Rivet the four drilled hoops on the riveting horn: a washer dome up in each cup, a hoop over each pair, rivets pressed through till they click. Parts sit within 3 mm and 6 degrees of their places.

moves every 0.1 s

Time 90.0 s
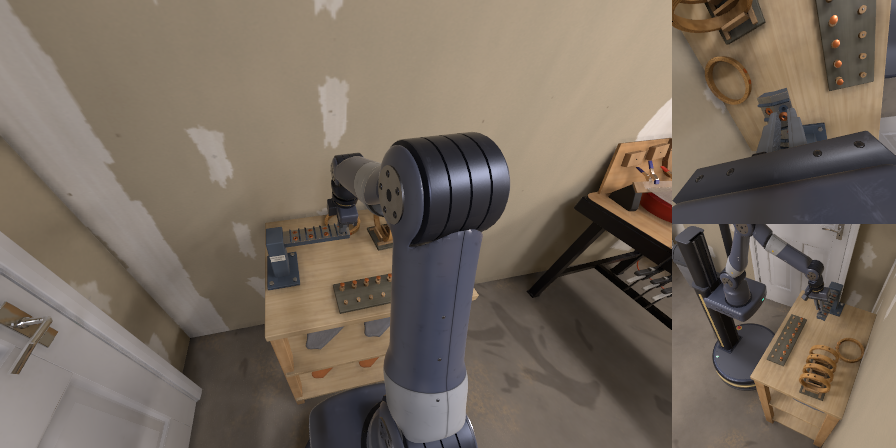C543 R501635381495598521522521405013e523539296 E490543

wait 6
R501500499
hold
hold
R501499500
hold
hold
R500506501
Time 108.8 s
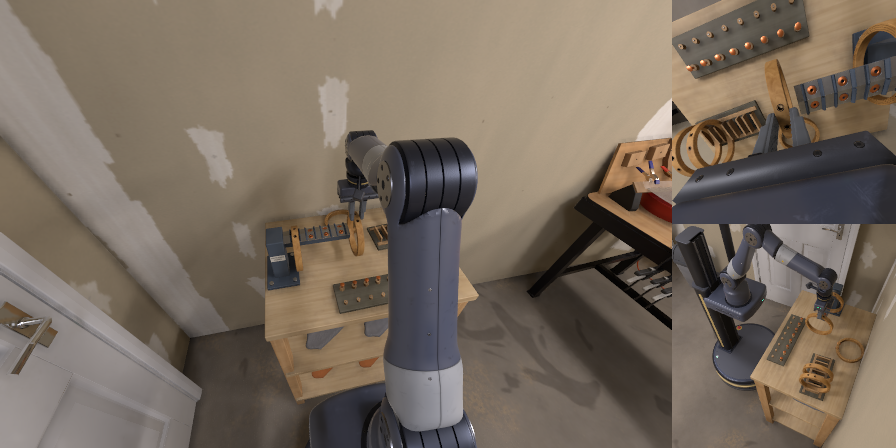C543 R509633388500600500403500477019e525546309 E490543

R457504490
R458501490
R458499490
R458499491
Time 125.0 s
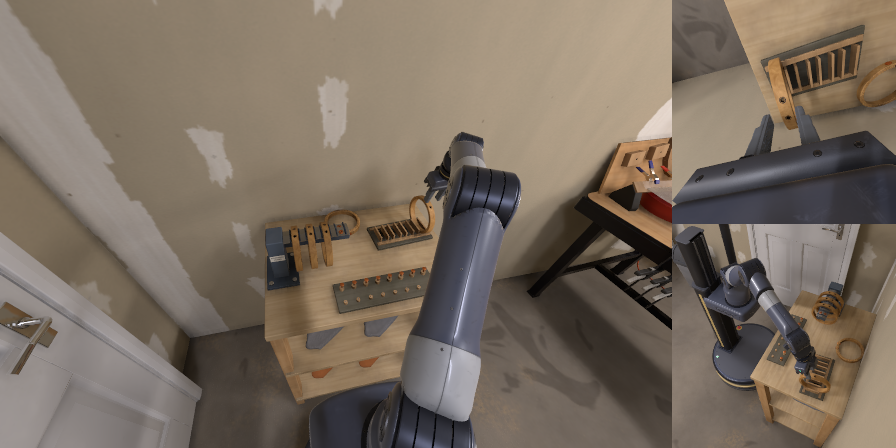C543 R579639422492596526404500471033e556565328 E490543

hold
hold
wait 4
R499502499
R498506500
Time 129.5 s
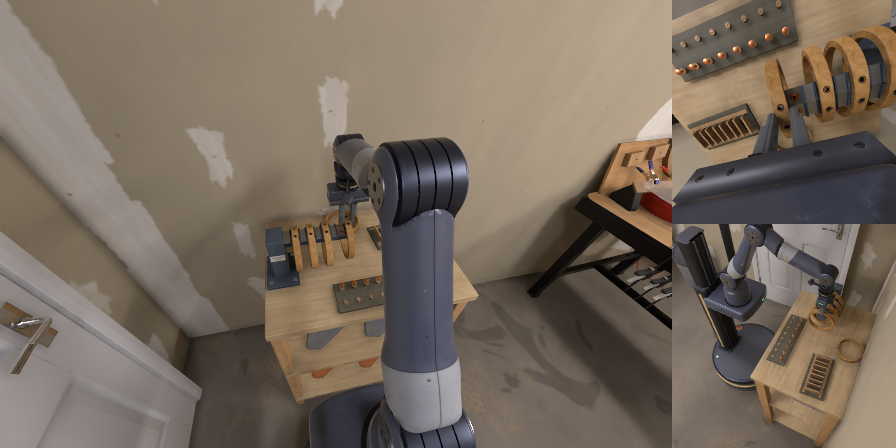C543 R503633387501600500403501477019e521545308 E490543

R488507496
R497504498
hold
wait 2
R501499500
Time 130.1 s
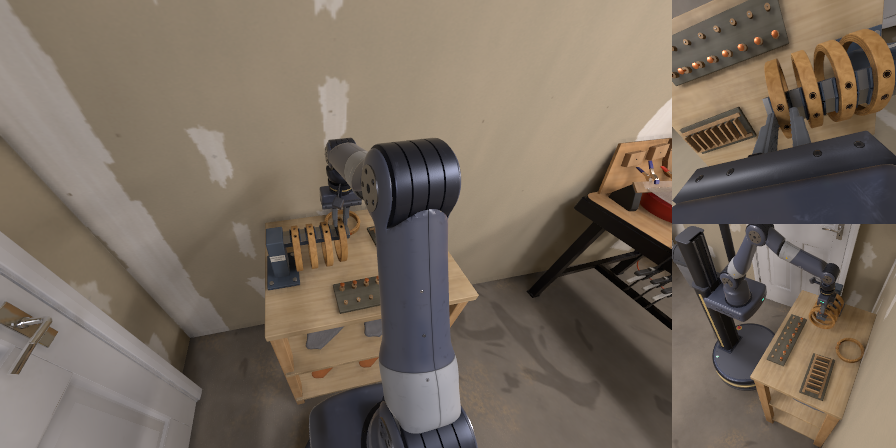C543 R499636386500600500403500478019e520546309 E490543

hold
R501500500
hold
R501499499
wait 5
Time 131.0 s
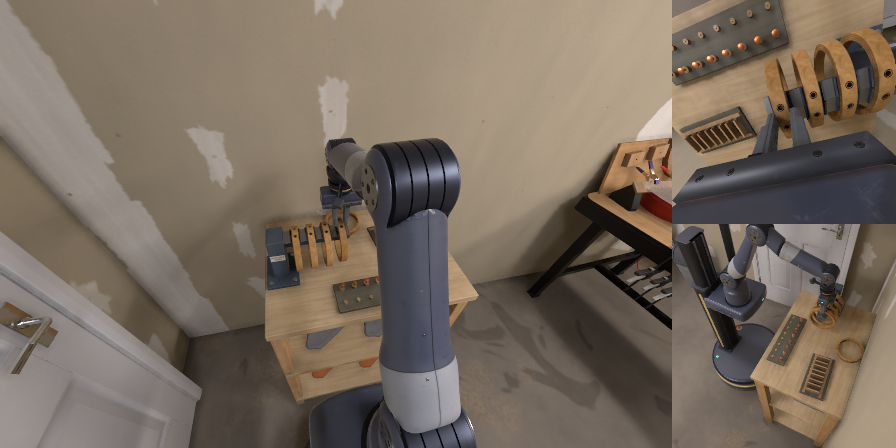C543 R500636386500600500403500478019e520546309 E490543

R501503499
R501507499
R501507499
R501505500
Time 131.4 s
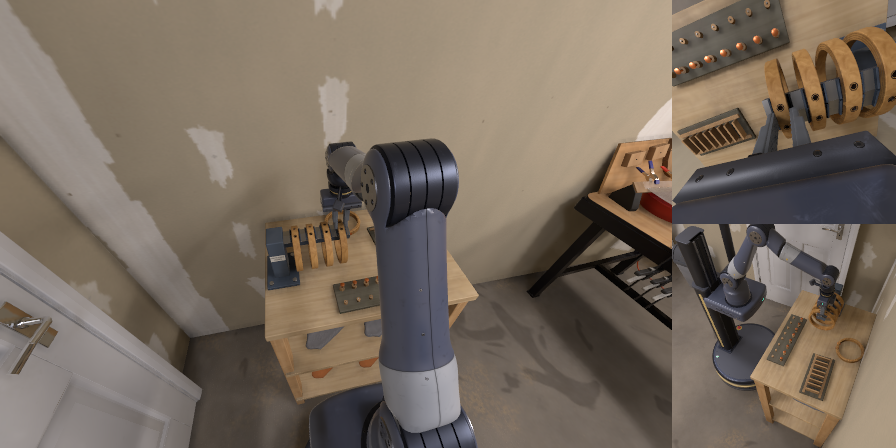C543 R500638386500600500403500478019e520546310 E490543

R501503499
R501501499
hold
hold
R501500499500499500510
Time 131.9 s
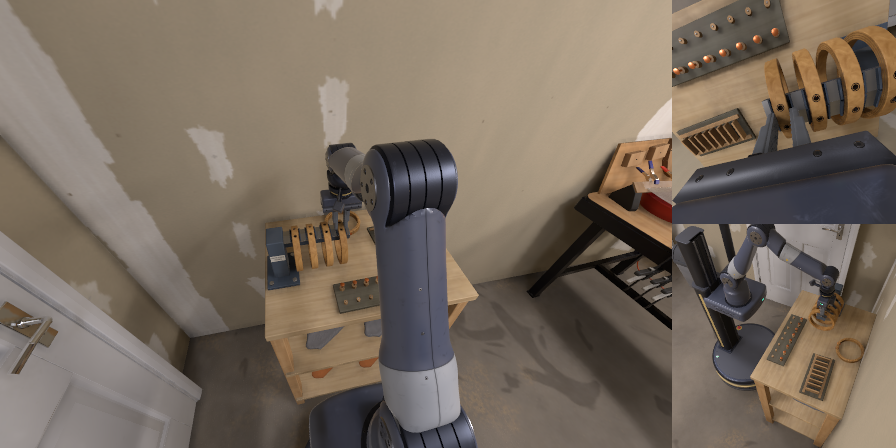C543 R500639386500600500403500478019e520547310 E490543

R501500499500499500508
hold
hold
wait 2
R500494499
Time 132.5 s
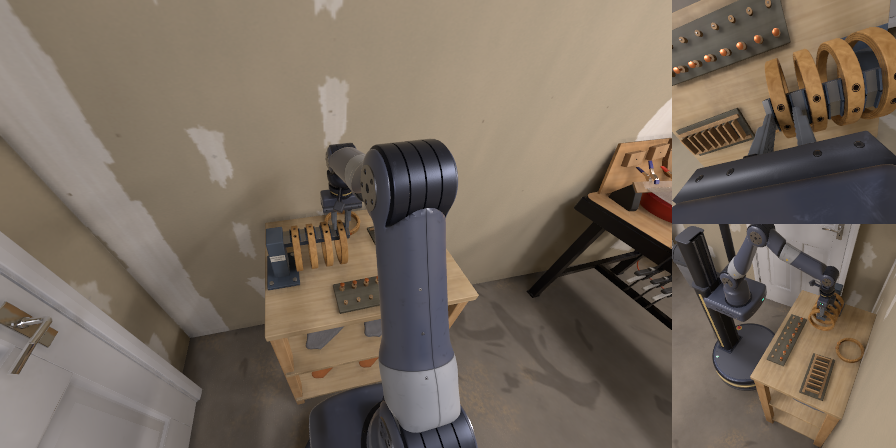C543 R500639386500600500403500477027e520546310 E490543

R500488497
R501486488
R502488476
R502497463501500500500
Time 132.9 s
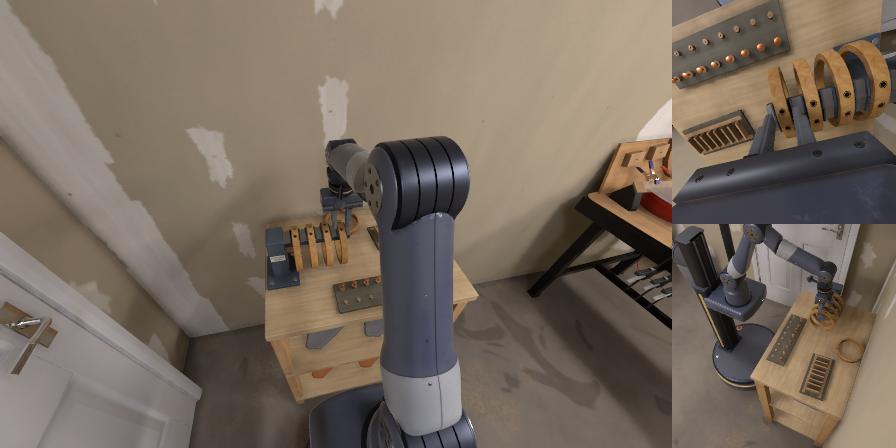C543 R500634381500600500403500477027e521543304 E490543

R502508454502500501500
R503520453503500501500
R503530459503499501500
R501539468503499501500
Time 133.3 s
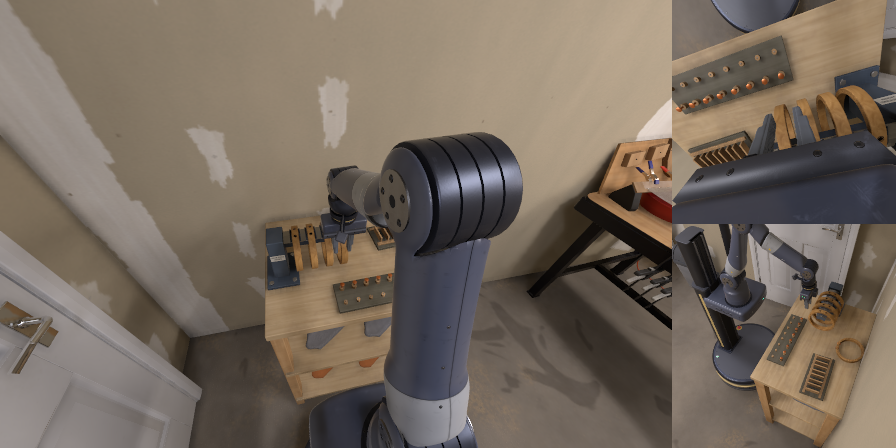C543 R501642362499600504403500476027e523537291 E490543

R501545477504499501500
R501547486
R500542494
R500532499
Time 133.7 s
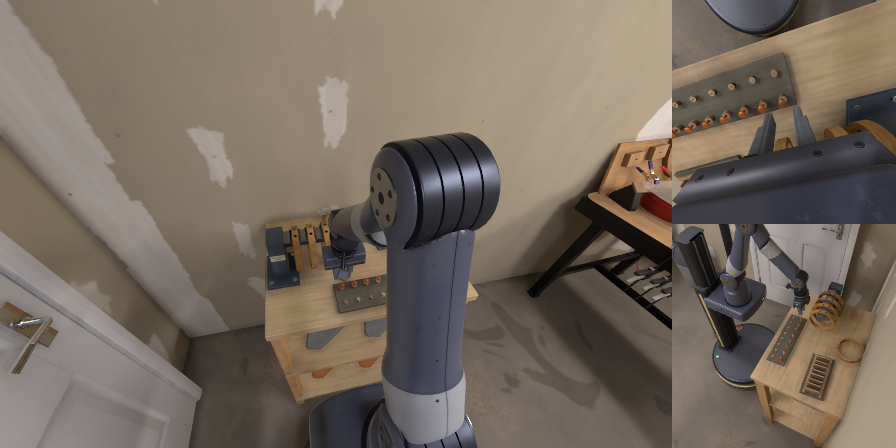C543 R502662355498600508403500475027e520539297 E490543

R500520501
R500509500
hold
R501499499
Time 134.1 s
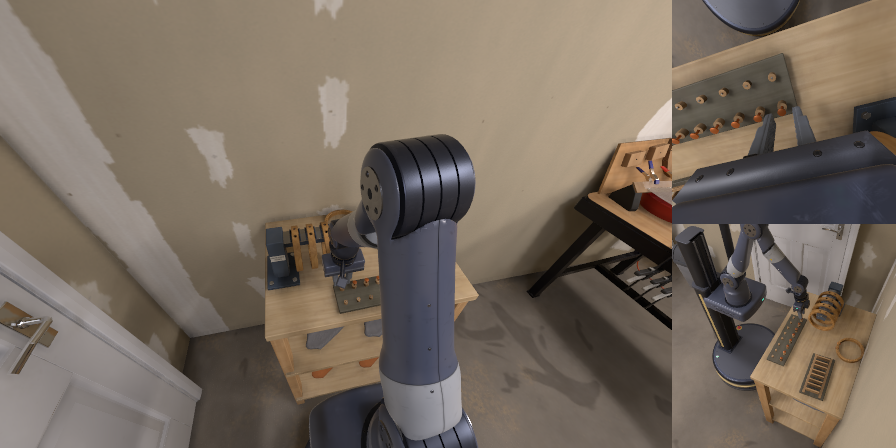C543 R501668355498600508403500475027e519542301 E490543

hold
hold
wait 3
R502505501500500502492
R503511503500500503500
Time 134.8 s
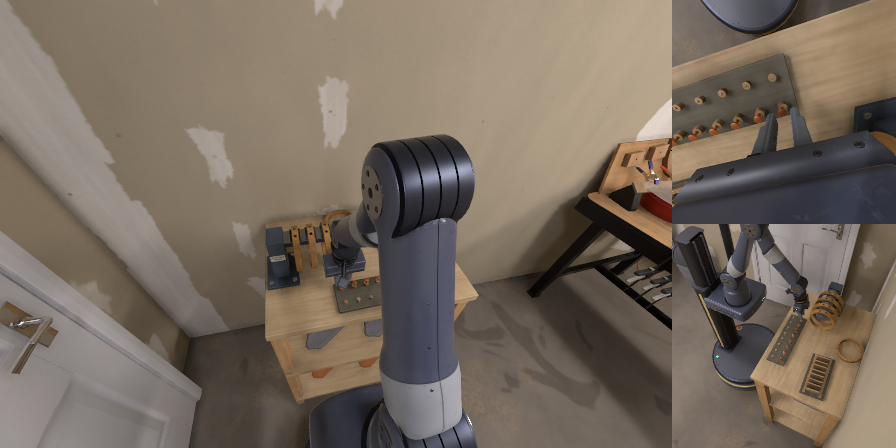C543 R502669355496600507403498475019e519542302 E490543

R503512503
R501510501500500501500
R500506500500500501500
hold
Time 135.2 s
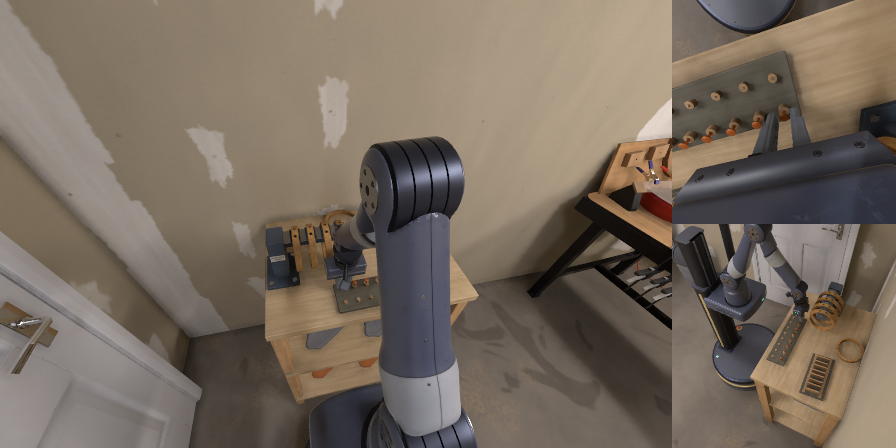C543 R502673356495600507403497475019e519544306 E490543

hold
R501499499
R501499499500500500481
hold
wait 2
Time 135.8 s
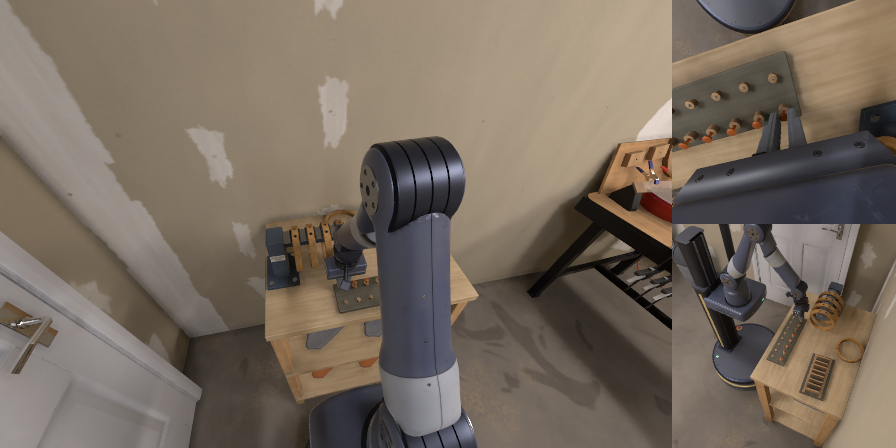C543 R502673356495600507403496475012e519544306 E490543

hold
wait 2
R500494499
R500488499
R500483499
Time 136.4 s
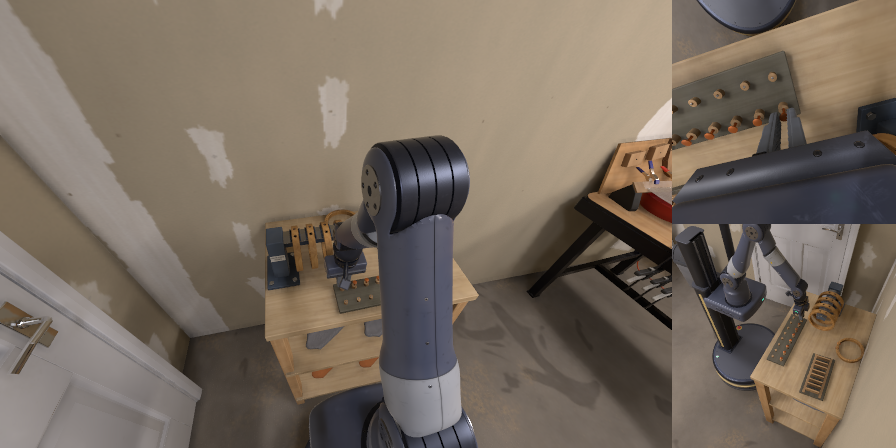C543 R502670356495600507403497475012e520543304 E490543

R500479499
R499471500499500500500
R496464502
R491458506498500499500
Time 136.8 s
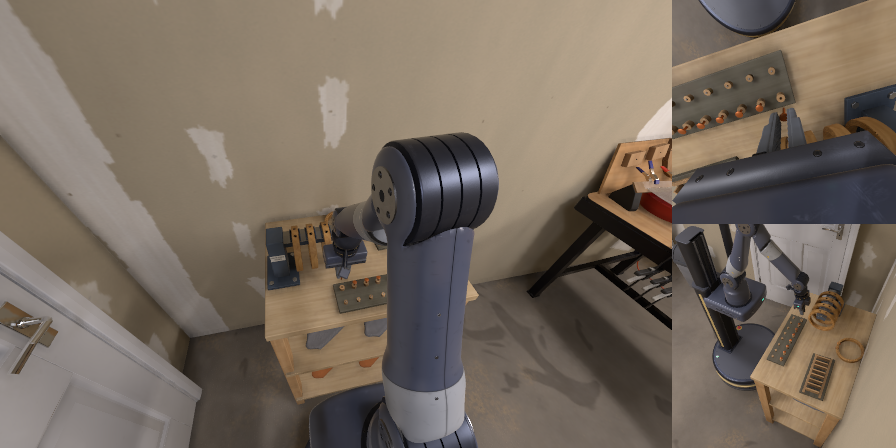C543 R501658356495600506403496475012e522539296 E490543

R486455510496500498500
R481456515495500498500
R476459519495501498500
R473464523496501498500
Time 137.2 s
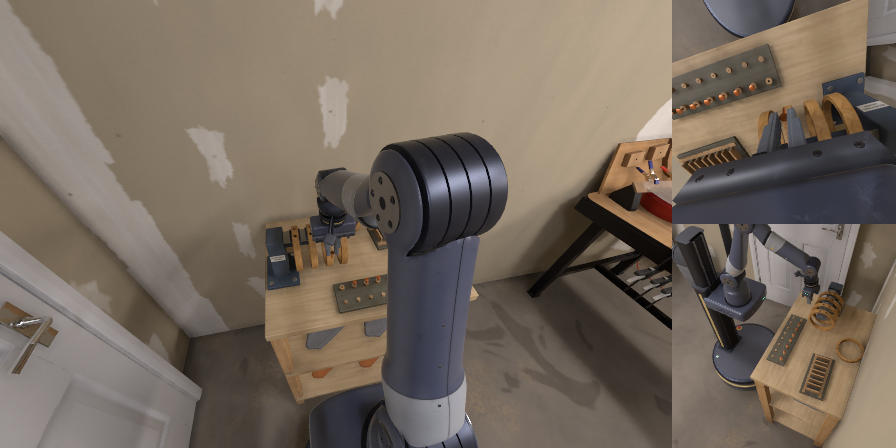C543 R492639363498600500403498476012e520538293 E490543

R470468525496500499500
R467472527496500499500
R466477528496501499500
R465483529496500499500
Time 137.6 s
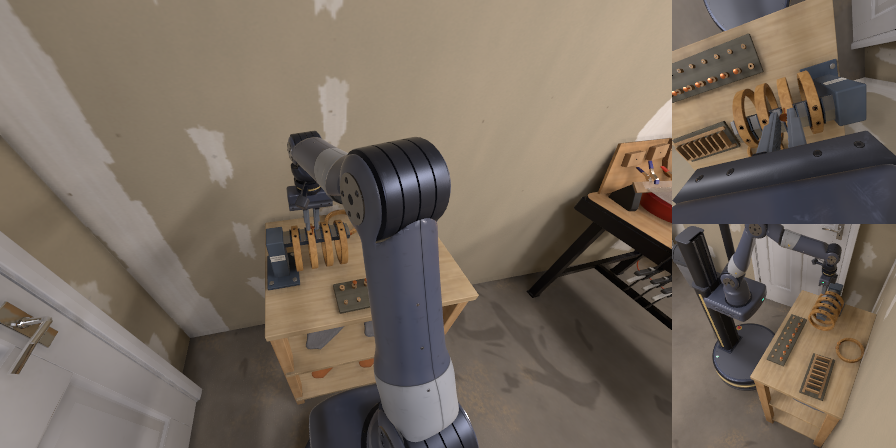C543 R478626374501600494403499477012e512544303 E490543

R465489528497500499500
R471499522498500499500
R480508514
R490512506
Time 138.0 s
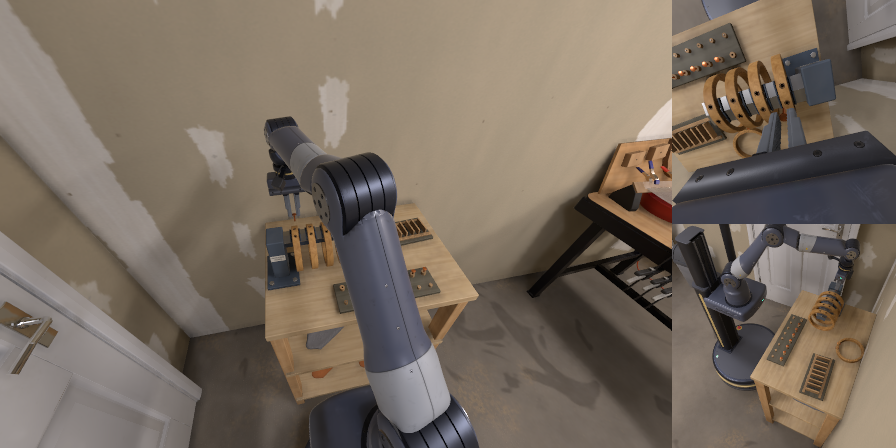C543 R465625383503599490403500477012e504555315 E490543

R498512500
R501508498
hold
hold
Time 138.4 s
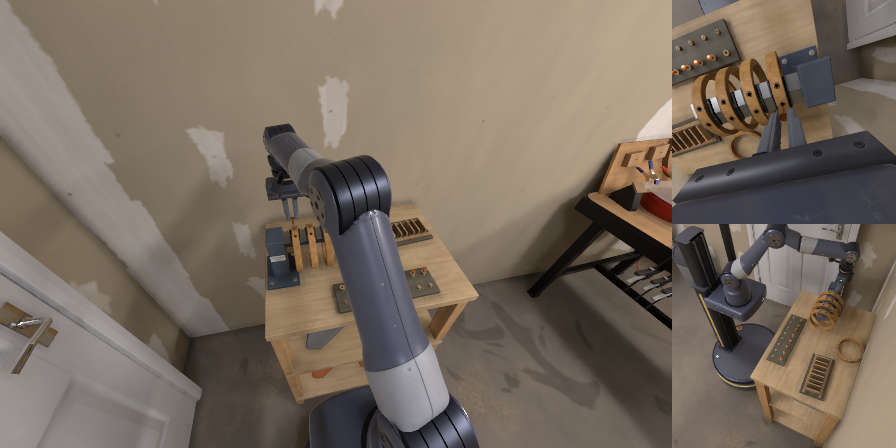C543 R464629384502600491403500477012e503555315 E490543

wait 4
R502504498500500499500
R503510497
R503514496500500499500
R502514496
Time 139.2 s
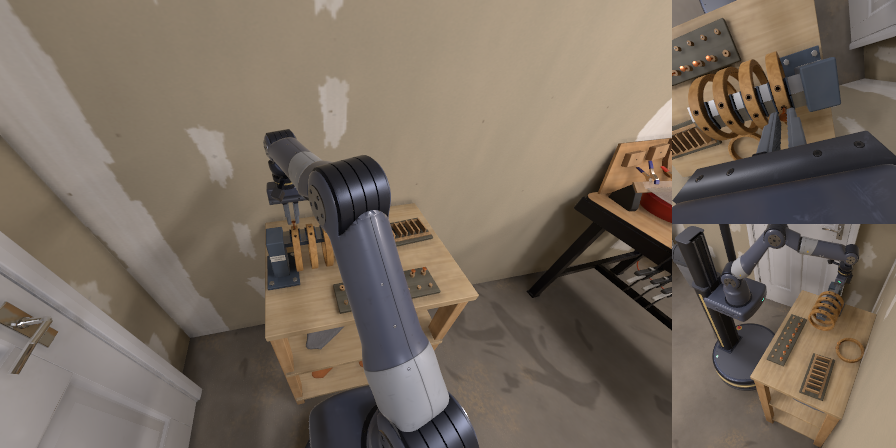C543 R465633383504599490403501477012e503556315 E490543

R501512497
R502509497
R502505497
hold
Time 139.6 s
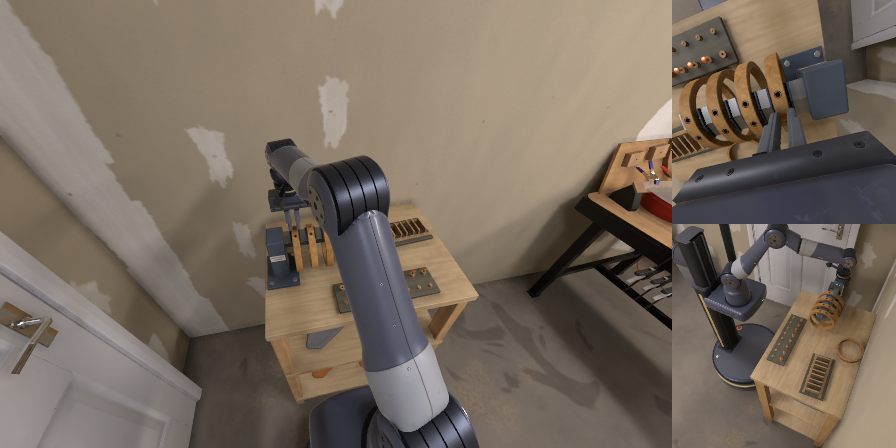C543 R465638382504599490403502477012e502556315 E490543

hold
R501499500501500500510
R501499500501500500505
R501499499500500500500
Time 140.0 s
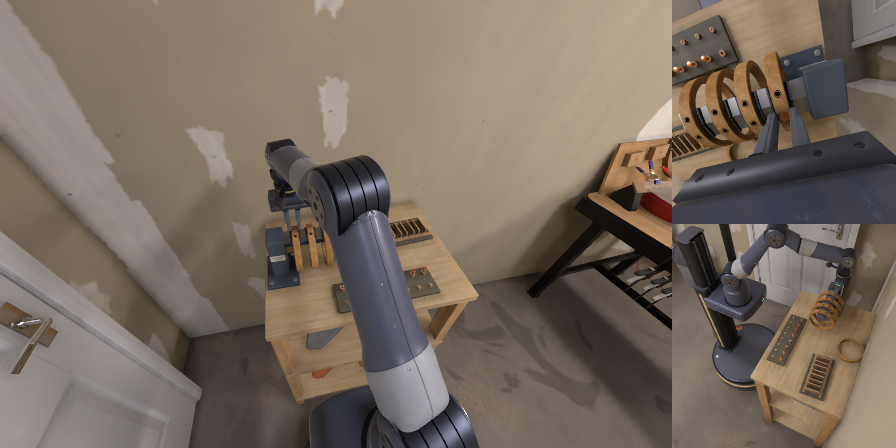C543 R465638382504600491403502477018e502556315 E490543

hold
R501498499496500500500
R500495500490501500500
R500495501489501499500
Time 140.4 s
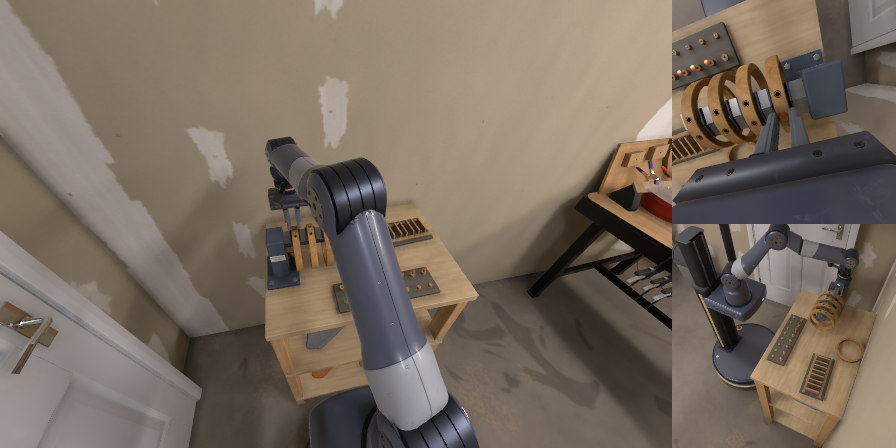C543 R465637382504599484403501477017e502559319 E490543

hold
hold
hold
hold
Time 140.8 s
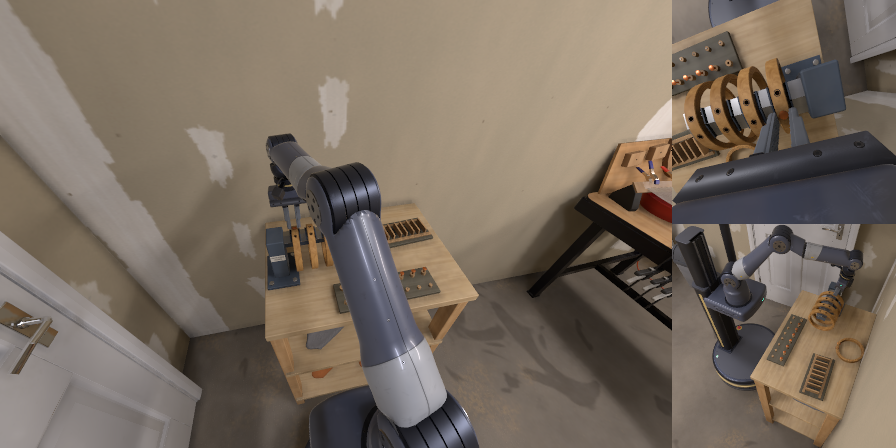C543 R465636382505598479403500478017e501561321 E490543

R501499499500500500483
hold
hold
hold
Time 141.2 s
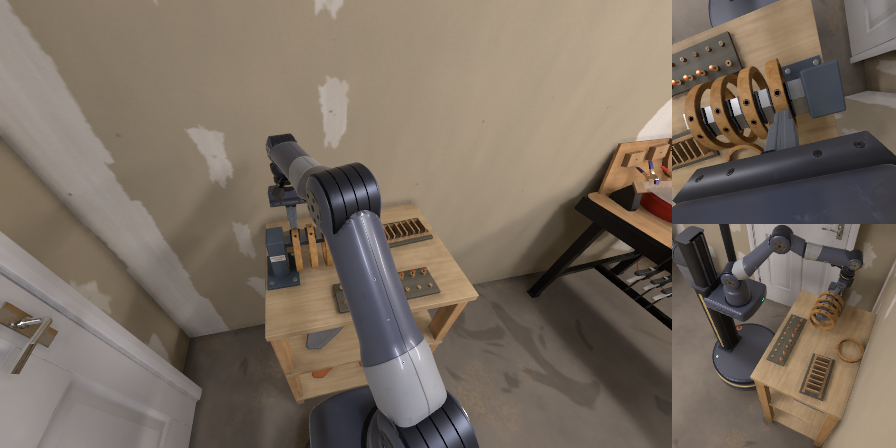C543 R465636382505598479403500478000e501561321 E490543

hold
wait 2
R501500499
R502501499
R502503499
